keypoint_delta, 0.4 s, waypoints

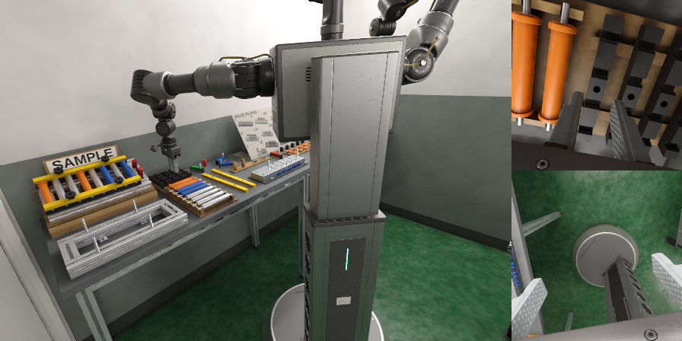R 497 102 1121, 0 100 0, 81 0 -58, 110. L -432 439 1168, 0 100 0, -69 0 72, 29. Base. Camera 525, -3 38 93, 100 7 0

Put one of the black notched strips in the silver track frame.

R499500500 L499551498502499500501499500 B500500500
